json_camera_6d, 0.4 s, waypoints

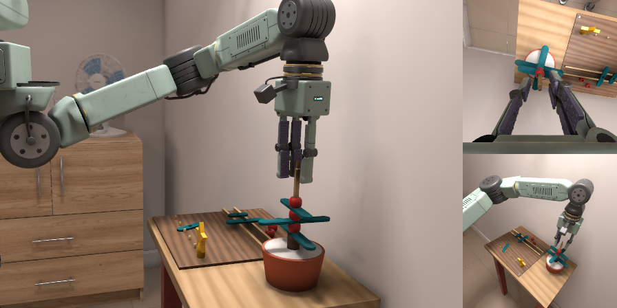R 111 26 767, -3 98 18, -48 -17 86, 34. Base. Camera 353, 3 -98 -18
{"arm": {"position": [0.111, 0.026, 0.767], "rotation": [-0.877, 0.065, -0.476, -0.480, -0.173, 0.860], "gripper": 0.034}, "base": [0.000, 0.000, 0.000]}

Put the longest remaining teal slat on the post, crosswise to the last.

{"arm": {"position": [0.103, -0.021, 0.787], "rotation": [-0.894, 0.059, -0.444, -0.447, -0.174, 0.877], "gripper": 0.034}, "base": [0.000, 0.000, 0.000]}
